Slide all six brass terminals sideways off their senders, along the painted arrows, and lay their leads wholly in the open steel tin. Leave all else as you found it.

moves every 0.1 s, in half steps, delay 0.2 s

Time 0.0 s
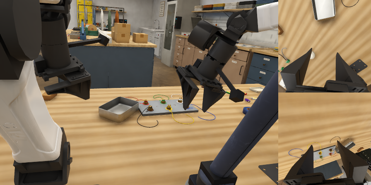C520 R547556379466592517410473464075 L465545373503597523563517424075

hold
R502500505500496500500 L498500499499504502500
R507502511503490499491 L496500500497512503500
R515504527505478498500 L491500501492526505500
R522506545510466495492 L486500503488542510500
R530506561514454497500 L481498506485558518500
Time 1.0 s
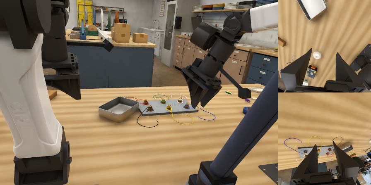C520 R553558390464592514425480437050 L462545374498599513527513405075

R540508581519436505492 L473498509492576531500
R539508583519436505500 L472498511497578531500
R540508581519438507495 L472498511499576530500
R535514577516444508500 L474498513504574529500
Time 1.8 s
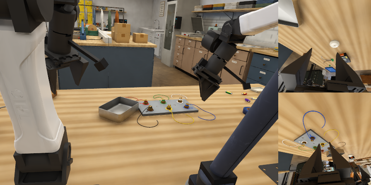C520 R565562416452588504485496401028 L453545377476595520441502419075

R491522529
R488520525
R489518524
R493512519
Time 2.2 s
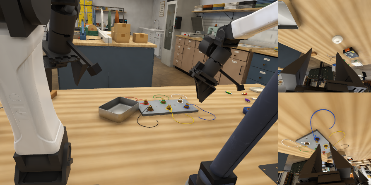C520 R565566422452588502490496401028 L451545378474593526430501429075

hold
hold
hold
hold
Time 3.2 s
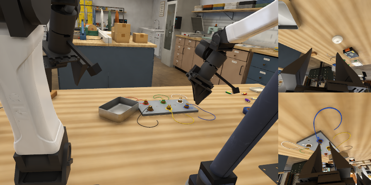C520 R563570426452588502489496401028 L451545378474593526430501429075

R486522525500500500500
R485522522
R489516517
hold
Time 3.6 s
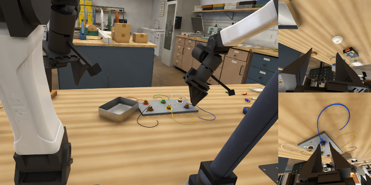C520 R561574429452588501488495401028 L451545378474593526430501429075

hold
R497500503500500500472
hold
hold
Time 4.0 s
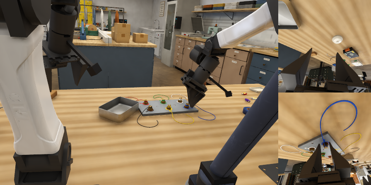C520 R560576431452588501488495401028 L451545378474593526430501429075

R498502506
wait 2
R522500500499504491500
R547500494496508481500
R564500488495510473500
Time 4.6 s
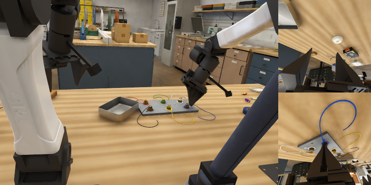C520 R561576431453588501488495401002 L451545378474593526430501429075

R583498484493512467500
R596496483493514461500
R606496480492516459500
R599496482491514462500
R560498482492508476500
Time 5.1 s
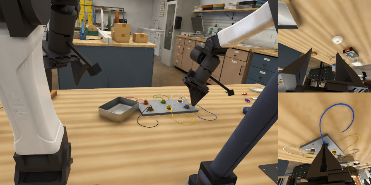C520 R566575430461592502484495401002 L451545378474593526430501429075

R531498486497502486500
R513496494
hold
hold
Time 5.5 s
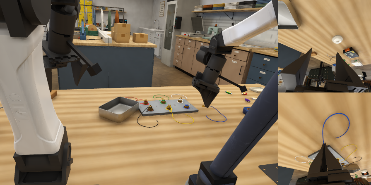C520 R576575428473596500478494403002 L451545378474593526430501429075

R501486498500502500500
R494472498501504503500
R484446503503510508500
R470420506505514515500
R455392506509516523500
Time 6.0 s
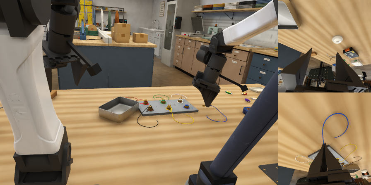C520 R576574428473596500478494403002 L451545378474593526430501429075

R444376507510518525500
R433370502511522528500
R423376501511524528500
R408392495511526528500
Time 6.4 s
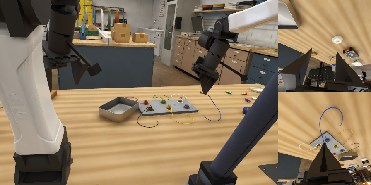C520 R570558429463593507469495405002 L451545378474593526430501429075

R393410494512528526500
R377434492511528521500
R365456494512528519500
R360474492513528518500
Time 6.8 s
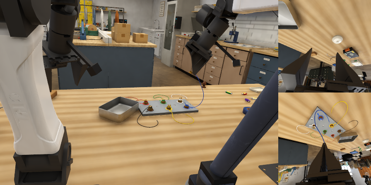C520 R555540429451585519456495410002 L451545378474593526430501429075

R359488494511528515500
R358498491511528515500
R358502491512526513500
R357502489512526513500
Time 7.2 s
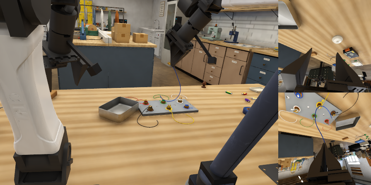C520 R532534428447578533442495419002 L451545378474593526430501429075

R359502489510526512500
R369502489511524511500
R387502489510522508500
R414502491508516507500
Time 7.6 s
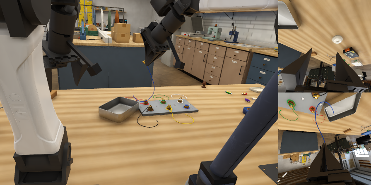C520 R508535426448571547430496429002 L451545378474593526430501429075

R441502493505510504500
R466504494
R484504498502502501500
hold
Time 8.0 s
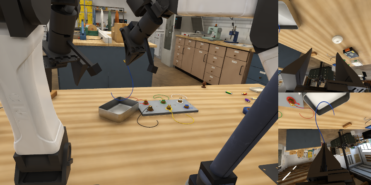C520 R492535425450566556423496436002 L451545378474593526430501429075

R497504501500502500500
hold
hold
hold
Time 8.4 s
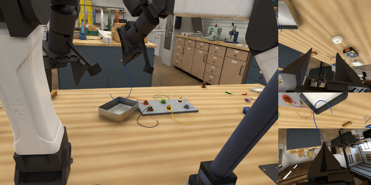C520 R490535424450566556423496437002 L451545378474593526430501429075

hold
R497514501
R497526501497502497500
R496550499494500493500
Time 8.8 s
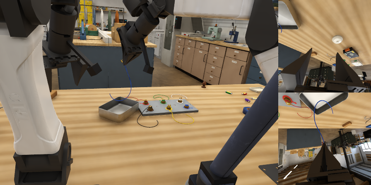C520 R490535425450566556423496437002 L451545378474593526430501429075

R497570497490500492500
R494590498487500489500
R492606503485500488500
R489614507483500487500
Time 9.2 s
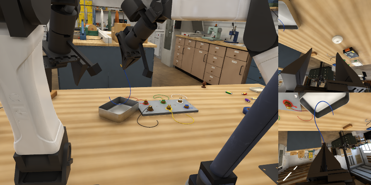C520 R490541425452568555422496437002 L451545378474593526430501429075

R490618509482500487500
R488610508485500488500
R491600507488500491500
R494588504491500495500
